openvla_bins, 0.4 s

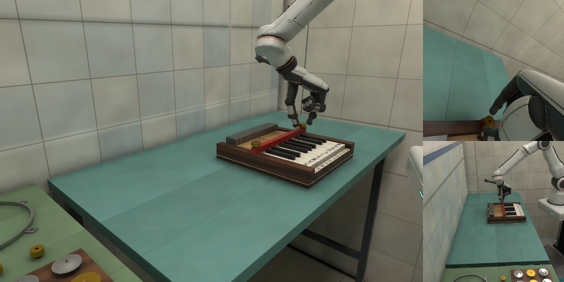R 306 -69 1008, 5 94 34, 96 -14 25, 15, tips 22 41 176, 22 92 178, 9 63 102, -14 59 92, -31 57 83. Base. Camera 350, -1 -95 -31

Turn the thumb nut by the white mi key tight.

126 116 124 125 128 128 26 128 128 128 128 128 128 128 127 128 128 127 129 129 128 129 128 128 128
